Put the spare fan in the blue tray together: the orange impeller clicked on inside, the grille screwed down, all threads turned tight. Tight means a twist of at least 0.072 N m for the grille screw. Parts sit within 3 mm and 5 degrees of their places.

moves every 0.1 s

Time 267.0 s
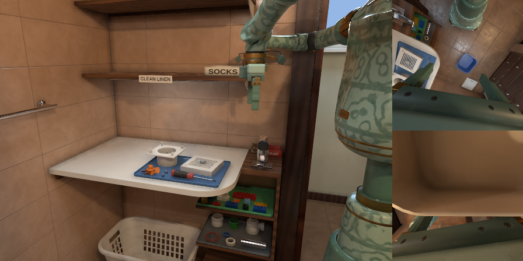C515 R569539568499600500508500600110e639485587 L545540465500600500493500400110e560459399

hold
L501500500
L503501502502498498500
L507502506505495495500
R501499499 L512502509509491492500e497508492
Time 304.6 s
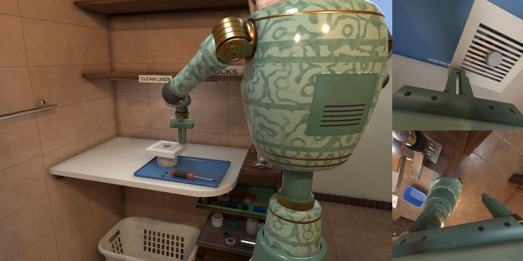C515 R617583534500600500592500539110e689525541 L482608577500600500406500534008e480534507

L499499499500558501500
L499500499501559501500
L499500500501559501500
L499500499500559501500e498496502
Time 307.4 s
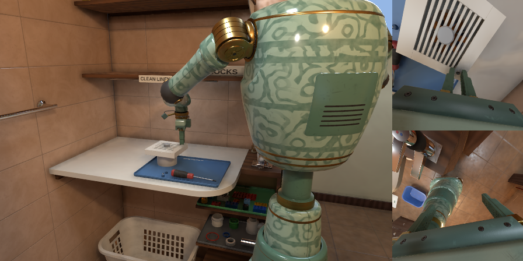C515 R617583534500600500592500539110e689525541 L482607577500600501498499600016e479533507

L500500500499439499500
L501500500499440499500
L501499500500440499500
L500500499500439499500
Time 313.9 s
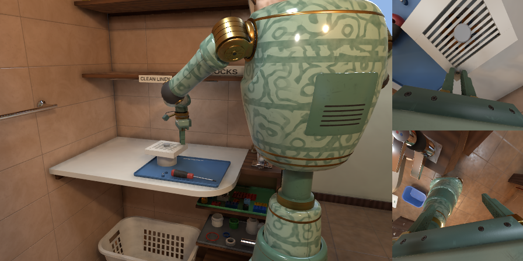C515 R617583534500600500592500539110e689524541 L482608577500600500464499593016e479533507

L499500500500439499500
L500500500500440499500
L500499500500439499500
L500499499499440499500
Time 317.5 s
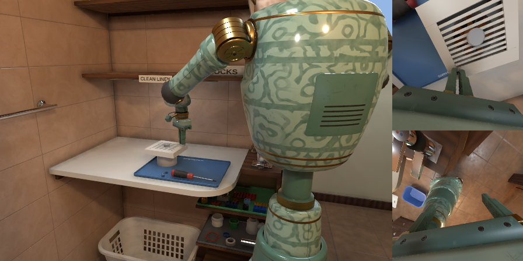C515 R617583534500600500592500539110e689525541 L482608577500600500456500590008e479533507

L499500500500561501500
L499500499500561501500
L499500499501561501500
L500500500501561501500
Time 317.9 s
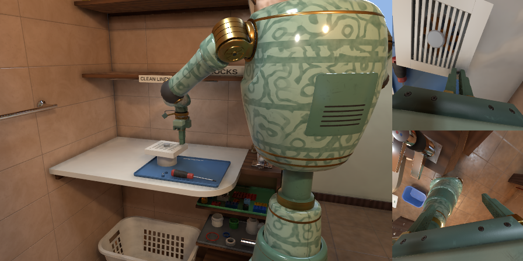C515 R617583534500600500592500539110e689525541 L482608577500600500544500590008e479533507

L500500500500560501500
L500500500500560501500
L500500500501561501500
L500500500501561501500
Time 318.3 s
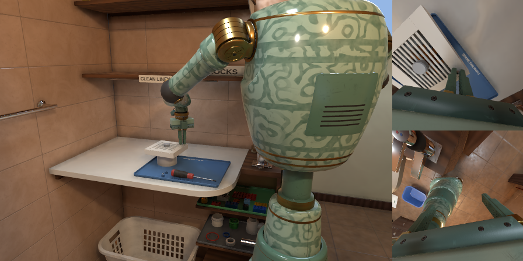C515 R617583534500600500592500539110e689525541 L482608577500600500597500522008e479533507

L499500500500561501500
L499500500500557501500
L500500500500537501500
L500500499
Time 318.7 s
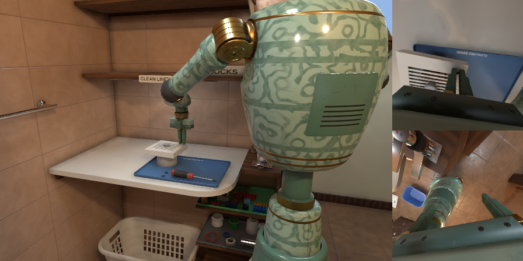C515 R617583534500600500592500539110e689525541 L482608577499600500591500458008e479533508

L500500499500502500500
hold
hold
L500500499500475500508
L500500499500450499500e499498500
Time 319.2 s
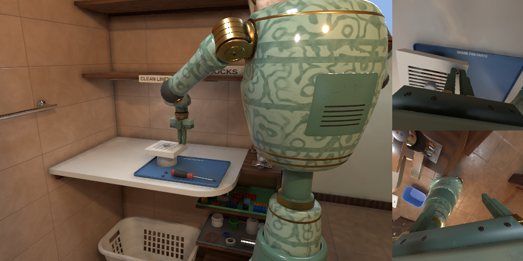C515 R617583534500600500592500539110e689525541 L482608577499600500595500470016e479533507

L500499500500439499500
L500499500500439499500
L500500500500439499500
L500499500500439500500
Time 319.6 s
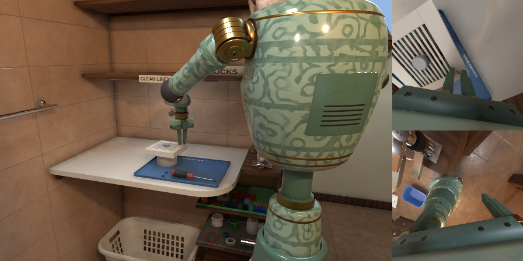C515 R617583534500600500592500539110e689524541 L482608577500600500583500556016e479532507

L500499500499439500500
L500499500500439499500
L500500500500440499500
L501500499500439499500
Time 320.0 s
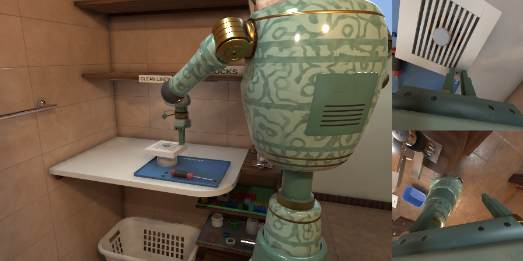C515 R617583534500600500592500539110e689524541 L482608577500600500508500600016e479533507

L501500499500439499500
L500499500500439499500e499498501
L500499500499440499500
L500499500499439499500
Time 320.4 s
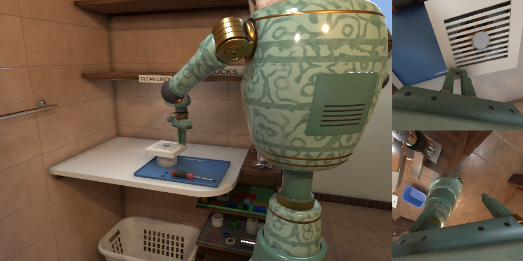C515 R617583534500600500592500539110e689524541 L482608577500600500427500569016e479533507

L500500500500439499500
L500500500500439499500
L500499499500439499500
L500500499500439500500
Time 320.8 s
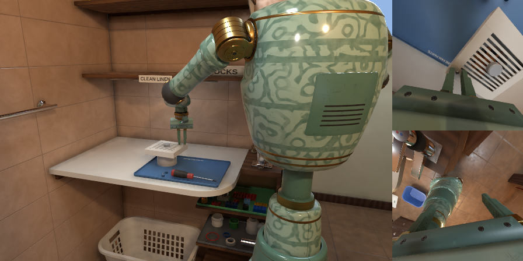C515 R617583534500600500592500539110e689524541 L482608577500600500401500485016e480534507

L500500500500439500500
L501499500500439499500
L500499500500440499500
L500499500500440499500e499499500
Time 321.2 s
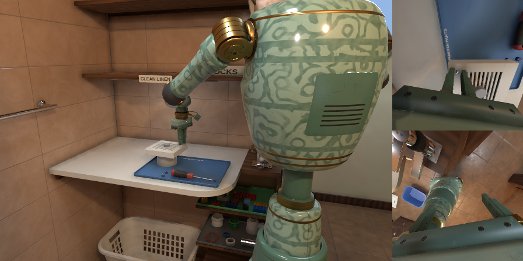C515 R617583534500600500592500539110e689524541 L482608577499600500450500413016e481535507

L500500499500440499500
L499500499500439499500
L500500500500439499500
L500499500500443499500
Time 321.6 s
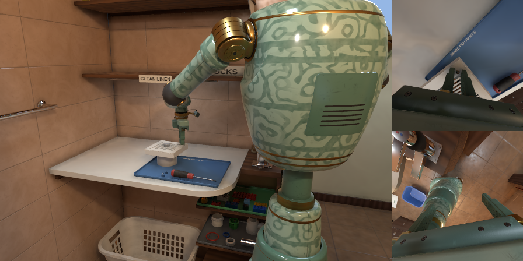C515 R617583534500600500592500539110e689524541 L482608577500600500536500407016e481535507

L500499499500464499500
hold
L500500499500498500500
hold
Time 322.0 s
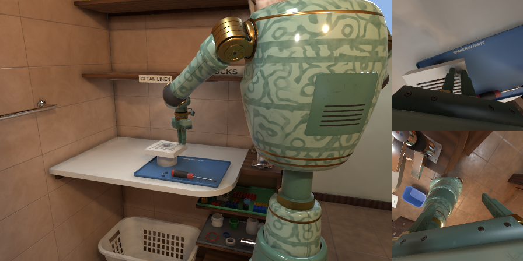C515 R617583534500600500592500539110e689524541 L482608577500600500564500423016e481536506

hold
L500500500500525501491
L500500500500550501500
L500499500500560501500
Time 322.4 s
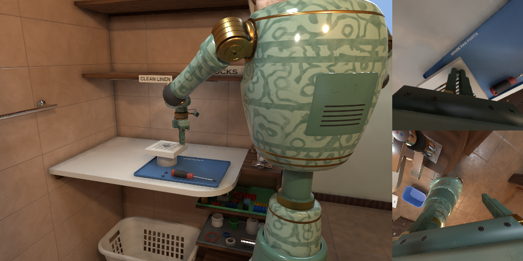C515 R617583534500600500592500539110e689524541 L482608577500600500523500403008e481535507

L501499500500561501500
L501499500500561501497
L501499499500561500500
L500499499500561500500
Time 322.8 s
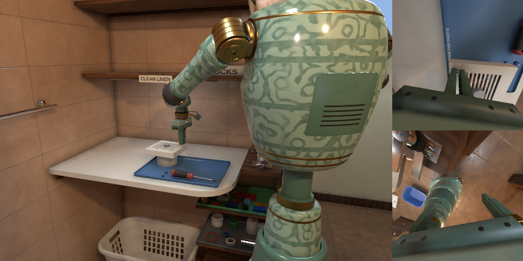C515 R617583534500600500592500539110e689524541 L482608577500600500438500422008e481535507

L499499500500560501500
L499499500500561501500
L499500499500561501500e497496501
L499500499500561501500
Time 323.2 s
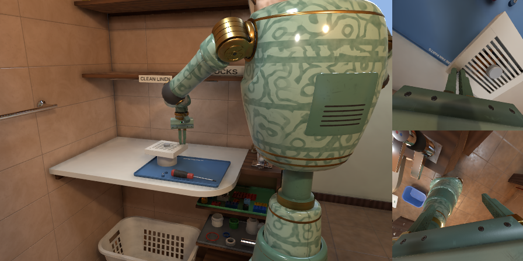C515 R617583534500600500592500539110e689525541 L482608577500600500400500500008e480534507

L499500499500561501500
L499500499500560501500
L499500499500560501500
L499500499501561502500
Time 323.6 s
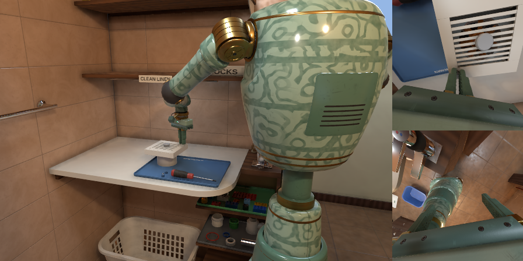C515 R617583534500600500592500539110e689525541 L482608577500600500437500578008e480533507

L499500499501561502500
L499500499500561501500
L499500499500560501500
L499500499500561502500
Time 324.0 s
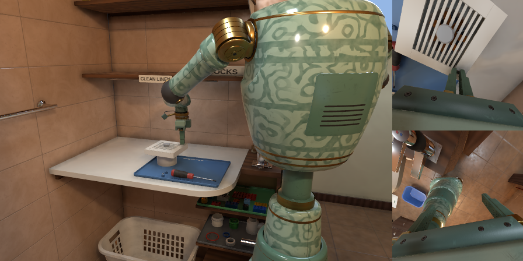C515 R617583534500600500592500539110e689525541 L482608577500600500522500598008e479533507

L499500499500561502500
L499500499500561501500
L499500500500560501500
L499500500501561501500
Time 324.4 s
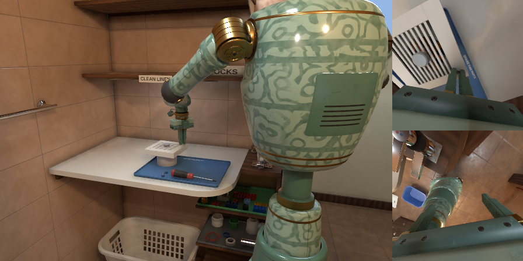C515 R617583534500600500592500539110e689525541 L482608577500600500590500543008e479533507

L499499500501561501500
L500499499500561501500
L500499499500557501500e498496502
L500499500500536501500
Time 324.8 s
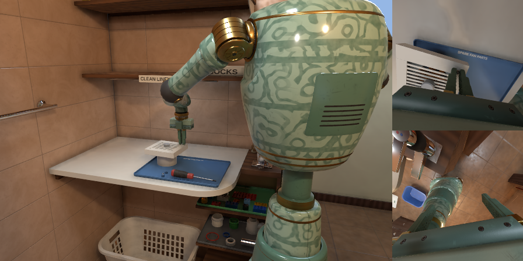C515 R617583534500600500592500539110e689524541 L482608577500600500593500463008e479532507

L500499500500514500500
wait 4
L501499500
hold
hold
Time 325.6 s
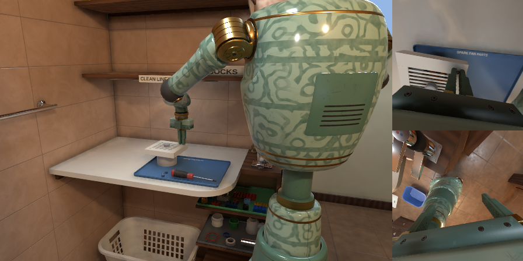C515 R617583534500600500592500539110e689524541 L482608577500600500591500458008e479532508

L501499500500475500508
L501499500500450499500
L501499499500440499500
L500500499500440500500
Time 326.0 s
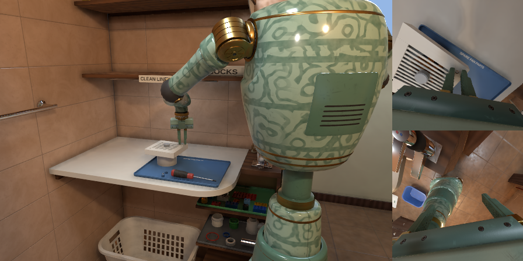C515 R617583534500600500592500539110e689524541 L482608577500600500599500514016e479532508

L499500499500439500500
L500500499500439499500
L500499500500439499500
L500499500499439499500
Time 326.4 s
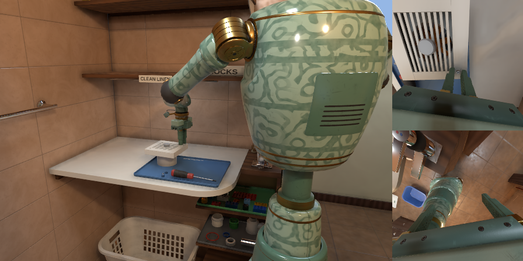C515 R617583534500600500592500539110e689524541 L482608577500600501550500586016e479533507

L500500500499439499500e500499501
L500500500500439499500
L500499500500439499500
L500499499500439499500
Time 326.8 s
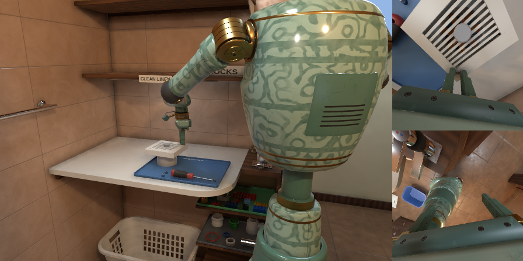C515 R617583534500600500592500539110e689525541 L482608577500600500464500593016e479533507

L501500499499439499500
L500500500499440499500
L500500500500440500500
L500500499500440500500
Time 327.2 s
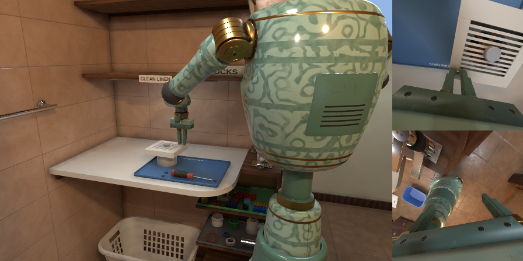C515 R617583534500600500592500539110e689525541 L482608577500600500405500530016e480534507

L500499499500439499500
L500499500500440499500e500498501
L501499500500440499500
L500499500500439499500
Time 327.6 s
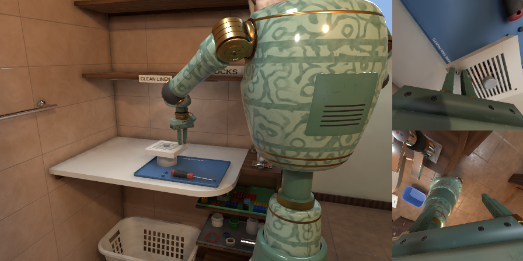C515 R617583534500600500592500539110e689524541 L482608577499600500417500444016e480534507

L500500499500439499500
L500500500500440499500
L500500500500440499500
L500499500500439499500
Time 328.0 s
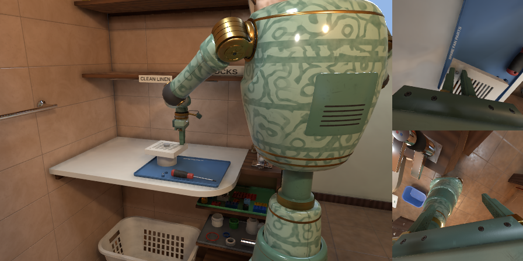C515 R617583534500600500592500539110e689525541 L482608577500600500492500400016e481535507

L500499499500439499500
L500500499500443499500
L500500500500464500500
L500500500500487500500
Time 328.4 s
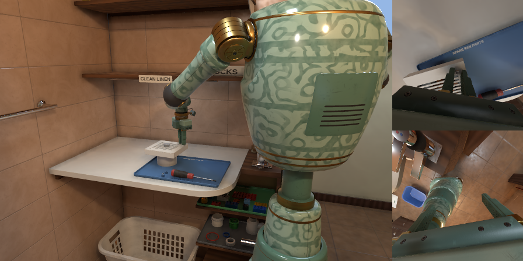C515 R617583534500600500592500539110e689525541 L482608577500600500562500422016e481536506

hold
hold
L500499500500525500491
L500499500500550501500e497495501
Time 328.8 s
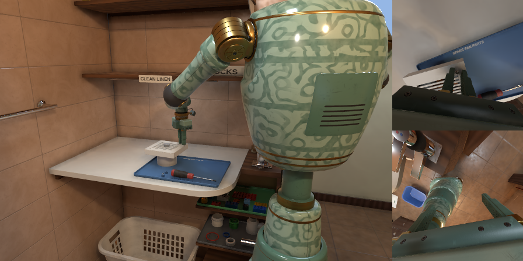C515 R617583534500600500592500539110e689525541 L482608577500600500553500415008e481536506

L500499499500561501500
L500499499500561501500
L500499499500560501497
L500499500500561501500
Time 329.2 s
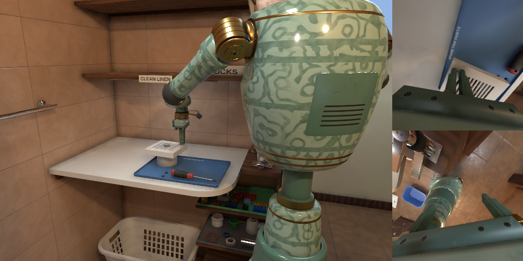C515 R617583534500600500592500539110e689524541 L482608577500600500467500405007e480535507

L500499500500561501500
L500500500500560501500
L500499500500560501500
L500499499500561501500
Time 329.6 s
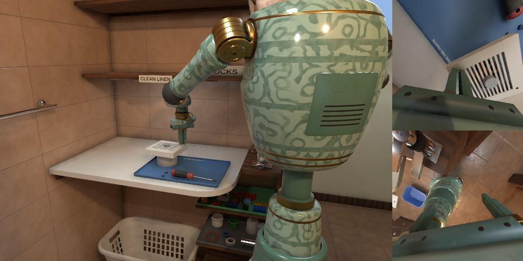C515 R617583534500600500592500539110e689524541 L482608577499600500406500467007e480534507

L500499499500561500500
L500500499500561501500
L499500500500561501500
L499499500500561501500
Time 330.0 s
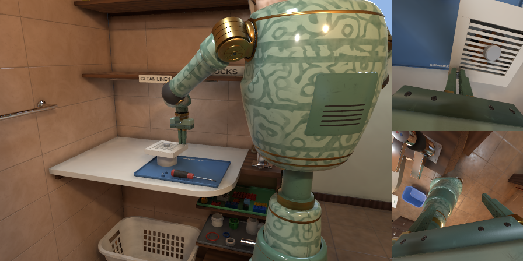C515 R617583534500600500592500539110e689524541 L483608577500600500415500553007e480534507

L499499499500561501500
L500500499501561501500
L500500499501560501500
L500500499500561501500e497496501
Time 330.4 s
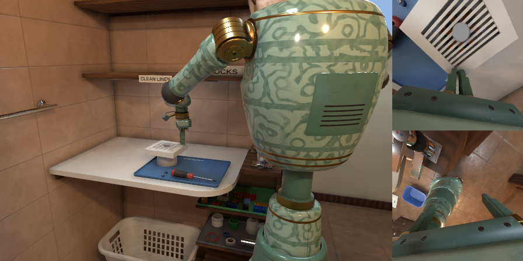C515 R617583534500600500592500539110e689524541 L483608577500600500489500599007e480534507

L499499500500561501500
L499499500501561501500
L499499500501561501500
L500500499500561501500
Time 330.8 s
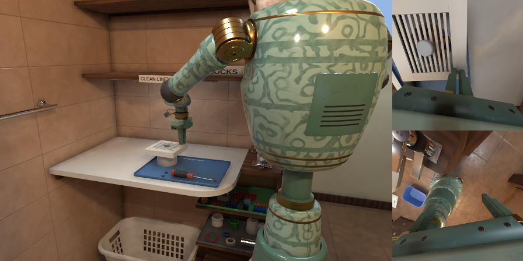C515 R617583534500600500592500539110e689525541 L482608577500600500571500571007e479532507

L500500499500561501500
L500499500501560501500
L500499500501560501500
L500499500500557501500
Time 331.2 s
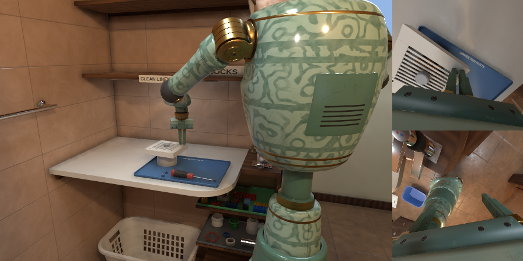C515 R617583534500600500592500539110e689525541 L482608577500600500599500489007e479532507

L500499499500537501500
hold
hold
L500499500
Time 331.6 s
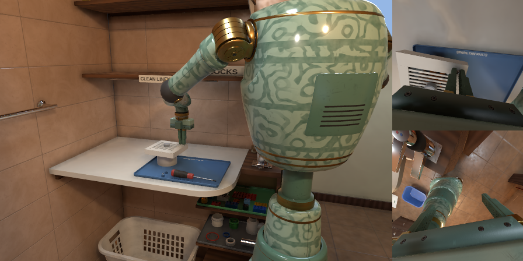C515 R617583534500600500592500539110e689525541 L482608577500600500591500458007e479532507

L500499500500496500509
L500499500500475499500
L500499500500453499500
L500500499500441499500
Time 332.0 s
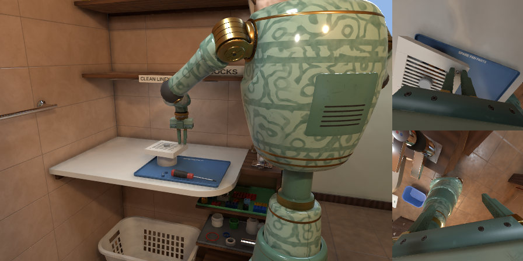C515 R617583534500600500592500539110e689525541 L482608577500600500600500492016e479533507

L500500499500440500500
L500500500500439500500e500498501
L501499500500439499500
L500499500500439499500
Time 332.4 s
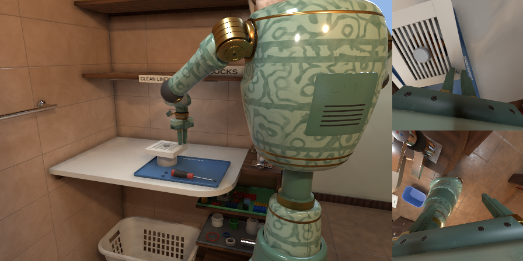C515 R617583534500600500592500539110e689524541 L482608577500600501569500573016e479532507

L500500499499439499500
L500500500499439499500
L500499500500439499500
L500499500500439499500
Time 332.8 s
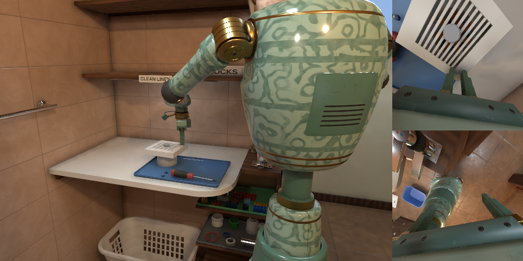C515 R617583534500600500592500539110e689524541 L482608577500600500485500599016e479533507

L500499499500440499500
L501500499500440499500
L500500500499439499500
L500500500499439499500e500499502
